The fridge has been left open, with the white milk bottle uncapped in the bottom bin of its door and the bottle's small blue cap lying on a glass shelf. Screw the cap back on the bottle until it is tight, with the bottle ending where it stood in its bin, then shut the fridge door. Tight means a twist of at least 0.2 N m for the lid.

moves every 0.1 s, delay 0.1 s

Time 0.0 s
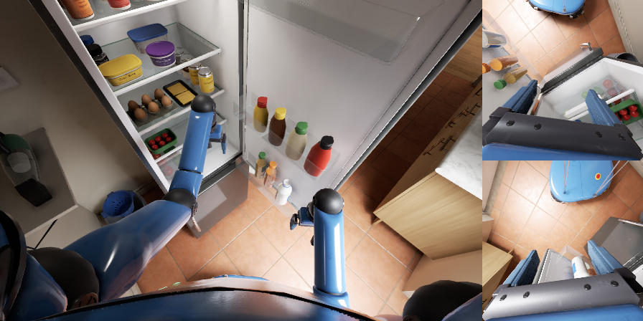C555 R561690306500600500400500508094e555653229 L471668379500600500400500508094e458634304

hold
R500501500 L500501500
R500505500e500506500 L500505500e500506500
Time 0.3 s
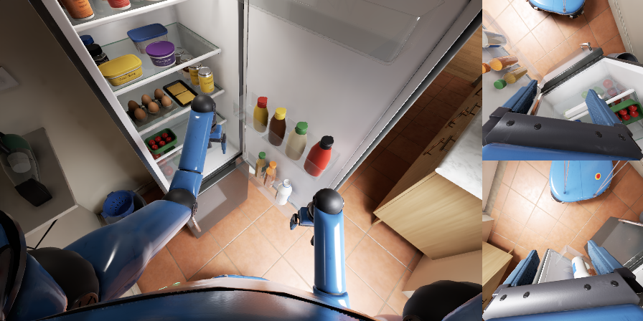C555 R561690306500600500400500508094e555653230 L471668379500600500400500508094e458634304

R500511500e500512500 L500511499e500512500
R500516500e500517500 L500516499e500517500
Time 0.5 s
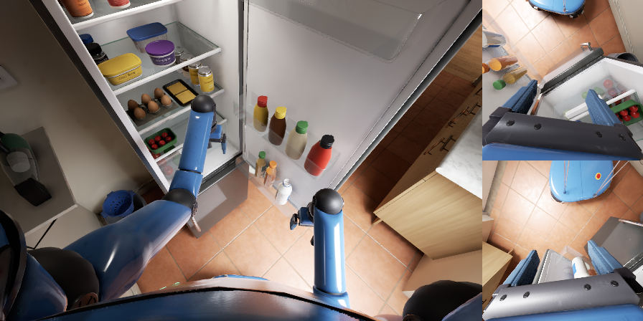C555 R561690306500600500400500508094e555653230 L471668379500600500400500508094e458634304

R500520500e500519499 L500520500e500519500
R500524500e500520498 L500524500e500521499
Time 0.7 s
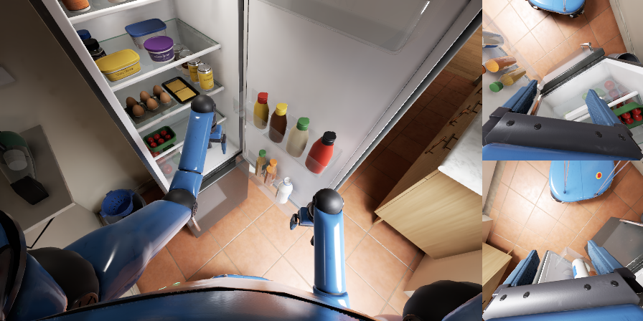C555 R561690306500600500400500508094e555653229 L471669379500600500400500508094e458634304

R500523500e500520499 L500523500e500521499
R500522499e500520499 L500522500e500520500
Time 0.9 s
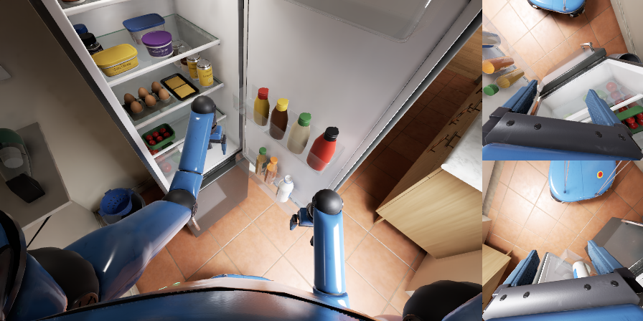C555 R561691306500600500400500508094e555653229 L471670379500600500400500508094e458634304

R500521499e500520499 L500521500e500520500
R500520500e500520500 L500520500e500520500
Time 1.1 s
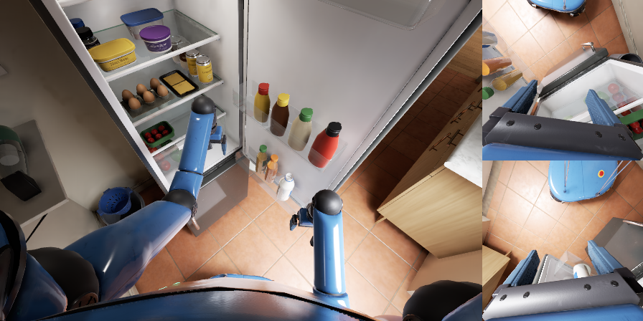C555 R561692306500600500400500508094e555653229 L471670379500600500400500508094e458634304

R500518500e500520501 L500518500e500520500
R500519500e500520500 L500519500e500520500
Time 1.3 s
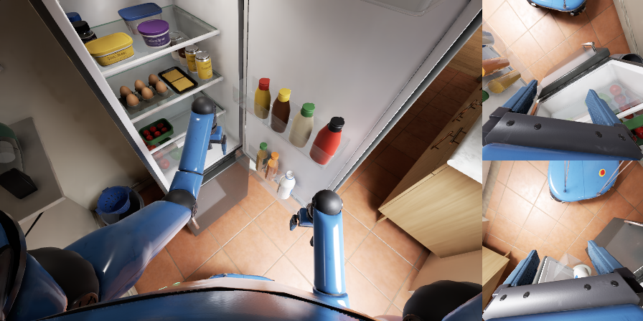C555 R561692306500600500400500508094e555653229 L471670379500600500400500508094e458634304

R500520500e500520500 L500520500e500520500
R500519500e500520500 L500519500e500520500
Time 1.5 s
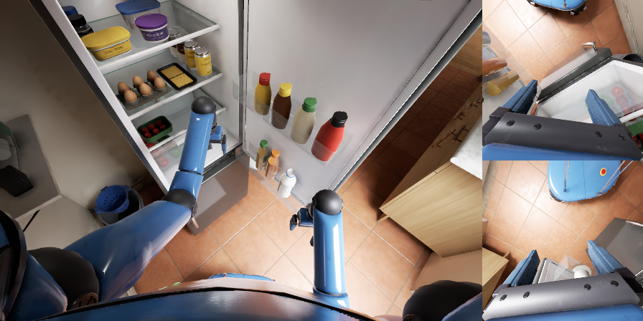C555 R561692306500600500400500508094e555653229 L471670379500600500400500508094e458634304

R500519499e500520500 L500519500e500520500
R500519500e500520500 L500519500e500520500
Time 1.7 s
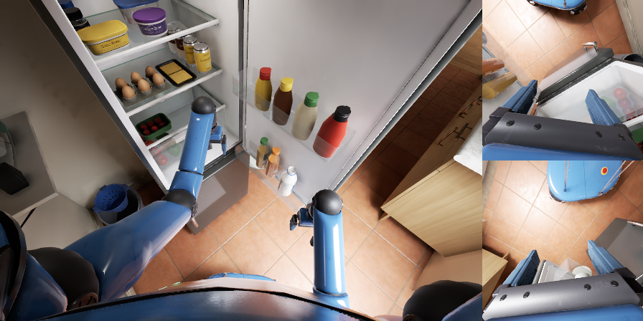C555 R561692306500600500400500508094e555653229 L471670379500600500400500508094e458634304

R500519500e500520500 L500519499e500520500
R500520500e500520500 L500520499e500520500
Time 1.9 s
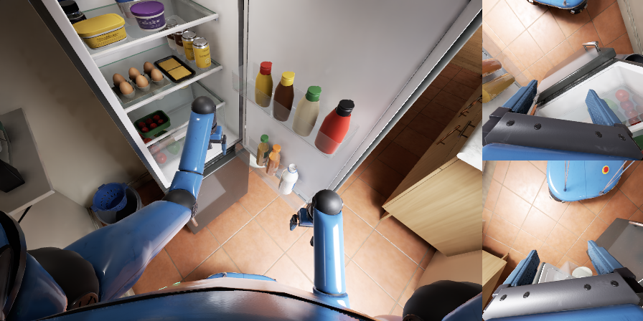C555 R561692306500600500400500508094e555653229 L471670379500600500400500508094e458634304

R500519500e500520500 L500519500e500520500
R500519500e500520500 L500519500e500520500
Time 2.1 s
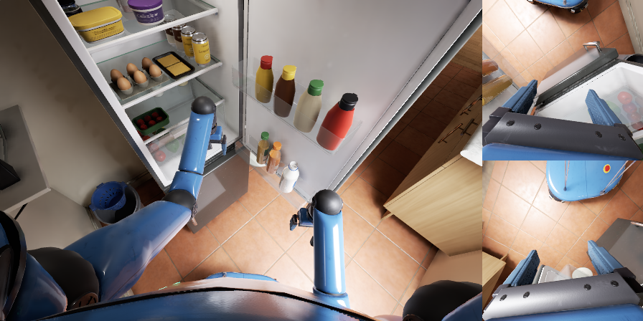C555 R561692306500600500400500508094e555653229 L471670379500600500400500508094e458634304

R499520500e500520500 L500520500e500520500
R499520499e500520500 L500520500e500520500
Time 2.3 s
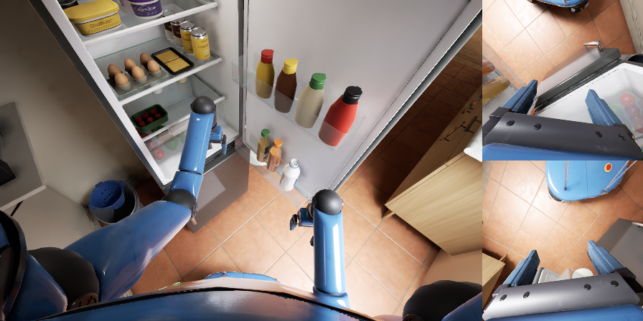C555 R561692306500600500400500508094e555653229 L471670379500600500400500508094e458634304

R500516499e500520501 L500516500e500519501
R501511500e500518502 L500511500e500517502
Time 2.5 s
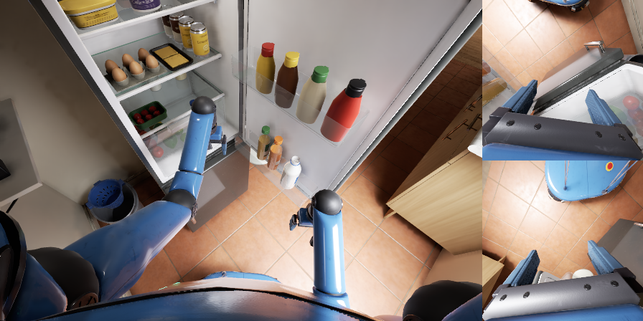C555 R561691306500600500400500508094e555653229 L471669379500600500400500508094e458634304

R500506500e500511502 L500505500e500510501
R500502500
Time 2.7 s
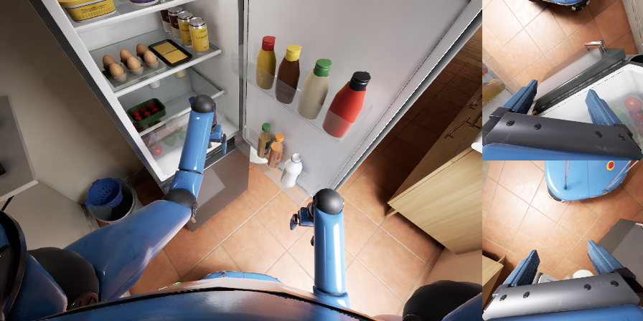C555 R561690306500600500400500508094e555653229 L471668379500600500400500508094e458634304

R500500500
hold
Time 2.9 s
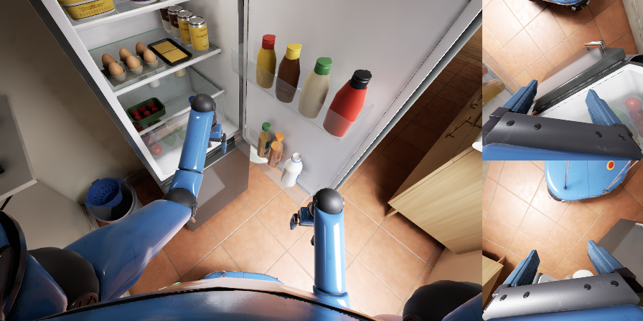C555 R561690306500600500400500508094e555653230 L471668379500600500400500508094e458634304

hold
R498499502502501500500 L499500502501500500500
R497498505504503500500 L498499505502499500500
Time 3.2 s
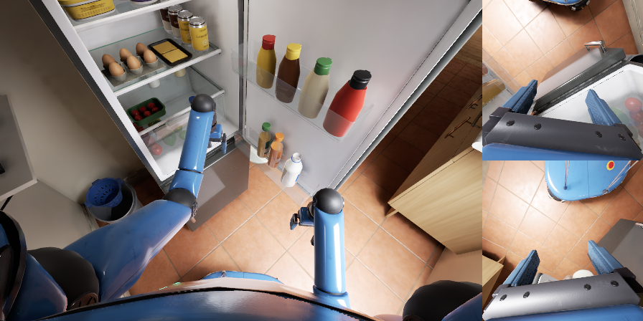C555 R561690306500600500400500508094e555653229 L471668379500600500400500508094e458634304

R494497509508505499500 L496496509505499500500
R492495514512507499500 L494494514507499499494
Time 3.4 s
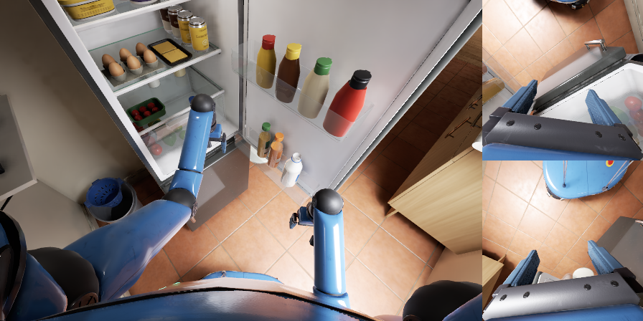C555 R560689308501600505401500511094e555653228 L470667381500600502400500507094e458634304

R489492518516509498500 L491492520509498499500
R488491521518511496500 L489490525512497500490
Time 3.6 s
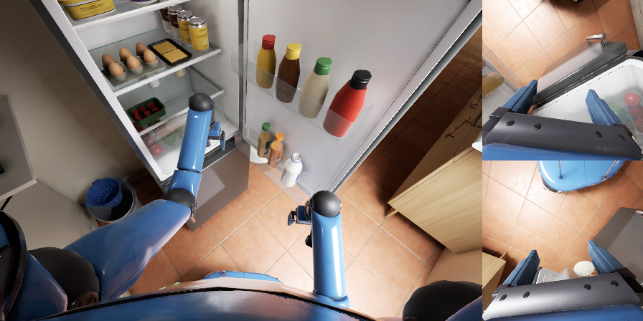C555 R558688311502599515401500517094e556652225 L469666385501600509400500506094e457633305

R487491522519511495500 L488488529514496500500
R488490523519511495500 L487486532516496500488
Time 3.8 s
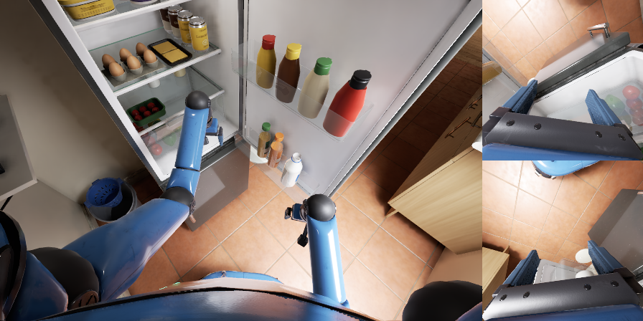C555 R555686316508596528403501526094e558652223 L466663391500598518400500503085e456633306

R489490523519512494500 L486485533517496500500
R489490523519512493500 L485486533517496500496
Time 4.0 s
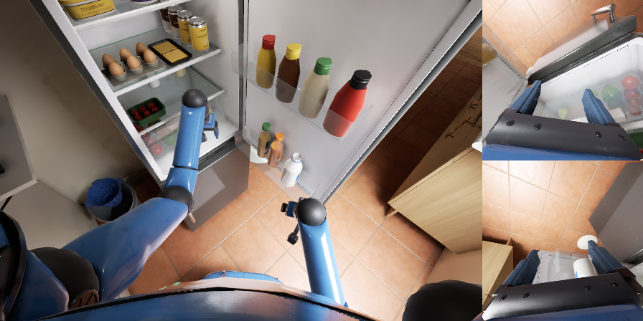C555 R552683321515590541406500534094e560652222 L463660398500595530400500500080e455633306

R489490522519511492500 L485485533516497500500
R489489523518511491500 L485485533516497501496
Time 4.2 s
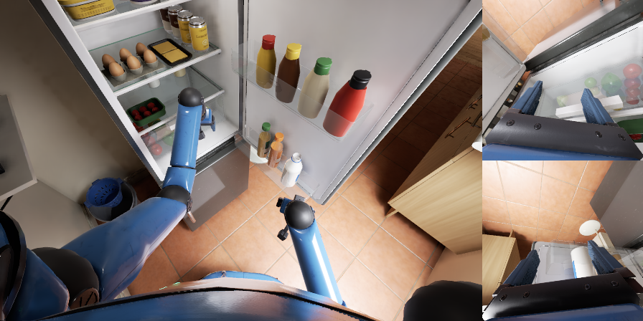C555 R550681327525582551410500543094e562652224 L460657405499591542400500497076e453632307

R490490523518511490500 L485485533517496501500
R491491523518511490500 L485485533517496501496
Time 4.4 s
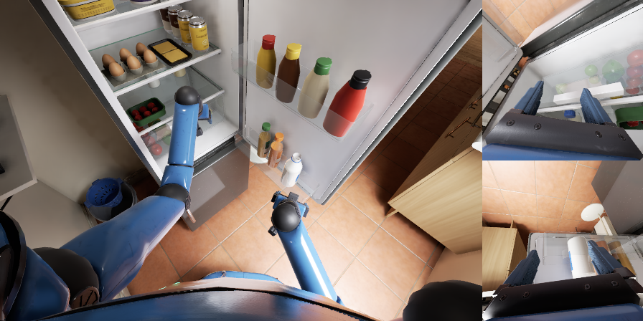C555 R548679332535572559414501551094e562653228 L457654413497585553400500495072e452632308

R492491523517511489500 L485484533517496501500
R492491523516511488500 L485484532516496502496
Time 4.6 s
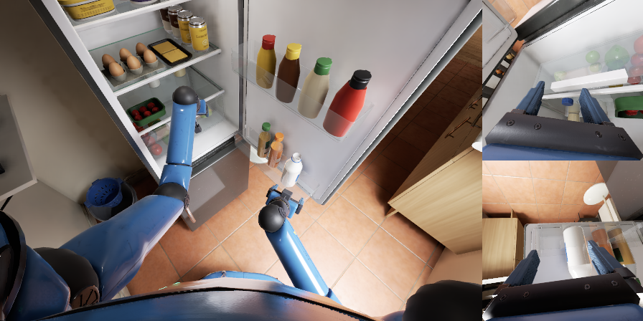C555 R546677337546560565419500558094e560653234 L453650420495578563400500491068e452631308

R491491522516510487500 L486486528515496502500
R491491521515510487500 L488487525513497501500
